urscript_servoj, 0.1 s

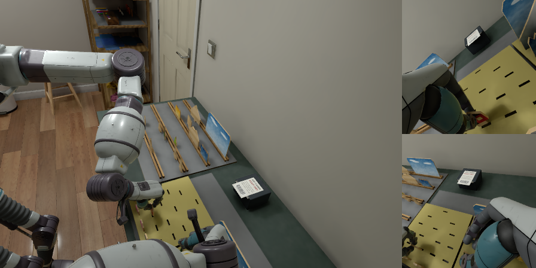R joints 133 49 -131 80 -33 55 172, 747 -278 229, -53 39 -76, 82 46 -34, 19, tips 21 38 153, 30 78 154, 6 78 154. L joints 114 9 -115 107 56 -101 128, 625 -66 97, 1 21 -98, -87 -48 -11, 0, tips 22 -48 153, 25 -69 155, 9 -56 78. Torso joints 482. Base. Camera 685 -618 881, 13 77 -62, 99 -10 9
servoj([2.3228, 0.8624, -2.2946, 1.3969, -0.5718, 0.9645, 3.0052]) # right
rq_move(213) # right
set_thumb([0.021, 0.038, 0.153]) # right
set_index([0.030, 0.078, 0.154]) # right
set_middle([0.006, 0.078, 0.154]) # right
servoj([1.9968, 0.1566, -2.0023, 1.8664, 0.9809, -1.7687, 2.2334]) # left
rq_move(255) # left
set_thumb([0.022, -0.048, 0.153]) # left
set_index([0.025, -0.069, 0.155]) # left
set_middle([0.009, -0.056, 0.078]) # left
set_torso([0.482])
set_base([0.000, 0.000, 0.0000])

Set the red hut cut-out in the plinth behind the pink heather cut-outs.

rq_move(214) # right
set_thumb([0.022, 0.038, 0.154]) # right
set_middle([0.006, 0.078, 0.155]) # right
servoj([1.9940, 0.1476, -2.0144, 1.8717, 0.9633, -1.7826, 2.2542]) # left
set_thumb([0.022, -0.056, 0.150]) # left
set_index([0.025, -0.061, 0.152]) # left
set_middle([0.009, -0.056, 0.079]) # left
set_base([0.000, 0.000, 0.0002])
